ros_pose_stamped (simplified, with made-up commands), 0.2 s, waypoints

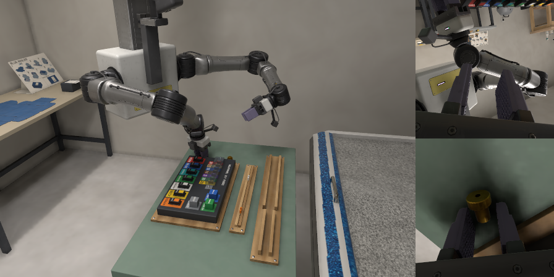R 267 108 7, -1 21 -98, 100 5 0, 29. L 428 231 203, -40 -81 -43, 75 -56 34, 33. Base. Camera 1185 -758 705, -64 63 -44, 71 70 -2
right_pose: {position: {x: 0.2668, y: 0.1082, z: 0.0067}, orientation: {x: -0.685, y: -0.721, z: -0.073, w: 0.076}}
right_gripper: {position: 0.0295}
left_pose: {position: {x: 0.4281, y: 0.2307, z: 0.2030}, orientation: {x: 0.792, y: 0.297, z: -0.391, w: 0.363}}
left_gripper: {position: 0.0326}
base: {forward: 0.0000, left: 0.0000, turn_left: 0.000}

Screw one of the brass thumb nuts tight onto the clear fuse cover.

right_pose: {position: {x: 0.2668, y: 0.1084, z: 0.0066}, orientation: {x: -0.685, y: -0.721, z: -0.073, w: 0.076}}
right_gripper: {position: 0.0005}
left_pose: {position: {x: 0.4281, y: 0.2307, z: 0.2034}, orientation: {x: 0.792, y: 0.296, z: -0.391, w: 0.363}}
